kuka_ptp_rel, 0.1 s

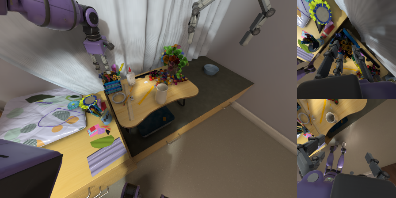R joints 151 66 -88 97 -61 98 -117, 557 -78 1119, 0 0 -100, 0 -100 0, 128. L joints -31 139 42 73 123 -66 112, 649 418 887, 3 5 -100, 98 20 4, 37. Torso joints 321. Camera 205 21 1240, 61 17 -77, 27 -96 0

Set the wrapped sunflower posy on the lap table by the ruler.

L: PTP_REL {A1 -0.31, A2 0.31, A3 0.13, A4 -0.55, A5 0.36, A6 -0.24, A7 -0.31}
